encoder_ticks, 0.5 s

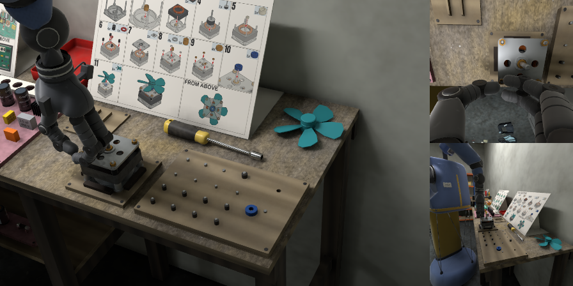R joints 124 17 -123 128 -54 14 -129, 557 -9 64, 0 0 -100, 82 -58 0, 3, tips 0 -14 159, 15 12 160, -15 12 160. Torso joints 574. Camera 787 -917 766, 2 79 -62, 99 -9 -7
3461,2243,654,3504,1431,2202,581,3,0,-14,159,15,12,160,-15,12,160,574

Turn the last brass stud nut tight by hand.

3455,2246,662,3505,1422,2202,724,0,0,-6,154,15,7,157,-15,5,157,573
